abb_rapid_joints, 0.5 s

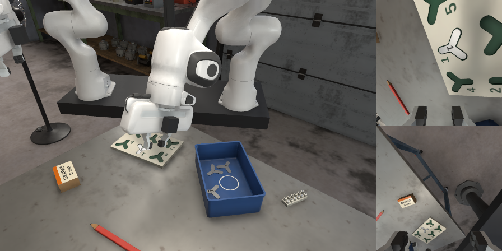R joints 13 -3 0 118 3 63 81, 588 -235 1102, 2 5 -100, -93 -35 -4, 80. L joints -9 20 30 128 -38 13 -77, 617 111 919, 37 -15 -92, -70 60 -38, 31. Camera 1097 258 1316, -82 -11 -57, -13 99 0
T_ROB_R: MoveAbsJ [12.8,-3.1,-0.2,118.1,2.8,63.2,80.6], vmax, fine, tool0;
T_ROB_R: g_MoveTo 80.0;
T_ROB_L: MoveAbsJ [-9.1,20.0,30.0,128.3,-37.8,13.1,-76.7], vmax, fine, tool0;
T_ROB_L: g_MoveTo 31.3;

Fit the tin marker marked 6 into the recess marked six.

T_ROB_L: MoveAbsJ [-7.6,17.7,24.1,130.2,-26.0,9.4,-49.0], vmax, fine, tool0;
T_ROB_L: g_MoveTo 77.3;
